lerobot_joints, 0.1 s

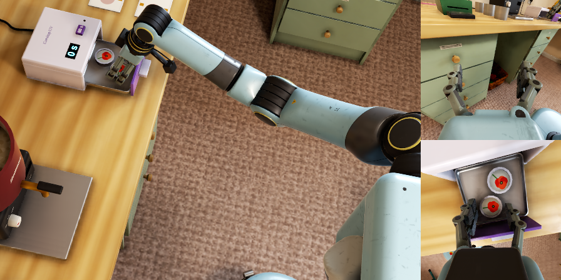R joints 47 28 57 22 -83 -5, 649 -508 814, 35 -6 -94, -18 -98 0, 58. L joints -22 35 92 -36 38 -114, 404 313 728, 79 -59 -14, -58 -81 9, 104. Torso joints 380. Camera 412 277 1997, -2 -48 -88, -97 -19 12
{"right_j1.pos": 47.4, "right_j2.pos": 28.0, "right_j3.pos": 57.4, "right_j4.pos": 22.4, "right_j5.pos": -83.1, "right_j6.pos": -4.6, "right_grip.pos": 56, "left_j1.pos": -21.8, "left_j2.pos": 34.8, "left_j3.pos": 91.6, "left_j4.pos": -36.4, "left_j5.pos": 37.6, "left_j6.pos": -114.3, "left_grip.pos": 100, "t1.pos": 380.4}

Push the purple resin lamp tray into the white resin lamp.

{"right_j1.pos": 47.6, "right_j2.pos": 29.6, "right_j3.pos": 61.6, "right_j4.pos": 23.8, "right_j5.pos": -87.5, "right_j6.pos": -4.2, "right_grip.pos": 56, "left_j1.pos": -21.9, "left_j2.pos": 34.8, "left_j3.pos": 91.7, "left_j4.pos": -36.4, "left_j5.pos": 37.6, "left_j6.pos": -114.3, "left_grip.pos": 100, "t1.pos": 380.5}
